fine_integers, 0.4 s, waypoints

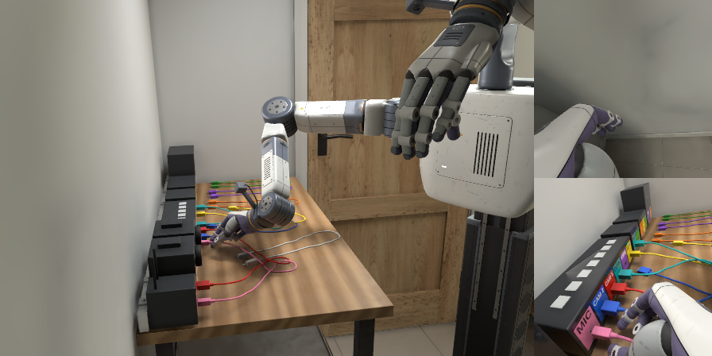R 506 -501 35, 65 -38 -66, -51 -86 0, 9, tips 14 30 125, 15 64 126, 6 44 74, -10 40 66, -21 39 59. L 601 170 433, 0 0 -100, -100 0 0, 96, tips 15 12 123, 21 -106 124, 4 -106 125, -13 -107 122, -28 -104 102. Base. Camera 1104 463 551, -61 -74 -29, -77 64 -2
50640,-50098,3545,25833,-7088,11757,892,1444,2992,12477,1526,6415,12563,618,4353,7447,-967,4012,6565,-2142,3929,5940,60144,17029,43266,22211,-22206,5,9600,1508,1200,12308,2108,-10565,12424,400,-10619,12530,-1252,-10691,12154,-2812,-10437,10222,0,0,0

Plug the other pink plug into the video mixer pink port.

50761,-50110,3630,25846,-7089,11735,0,1544,3592,12477,1626,5815,12563,607,4361,7467,-980,3995,6531,-2118,3932,5948,60160,17026,43256,22212,-22208,2,9600,1508,1200,12308,2108,-10565,12424,400,-10619,12530,-1252,-10691,12154,-2812,-10437,10222,0,-4,0
